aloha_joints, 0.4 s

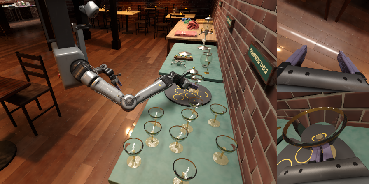R joints 44 45 -21 76 -24 -47 -118, 759 -516 840, 84 -31 -44, -34 -94 0, 9. L joints -1 26 0 104 -66 -50 -136, 469 255 531, 42 -25 -87, -54 -84 -3, 94. Torso joints 171. Base. Camera -103 -1234 1450, 40 75 -53, 88 -48 -1
[-0.013, 0.446, -0.008, 1.815, -1.151, -0.866, -2.368, 1.00, 0.772, 0.779, -0.365, 1.322, -0.422, -0.815, -2.066, 0.09, 0.171, 0.000, 0.000, 0.000]

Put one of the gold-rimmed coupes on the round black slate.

[-0.013, 0.446, -0.008, 1.815, -1.152, -0.865, -2.367, 1.00, 0.896, 0.704, -0.446, 1.130, -0.362, -0.744, -2.149, 0.00, 0.171, 0.000, 0.000, 0.000]
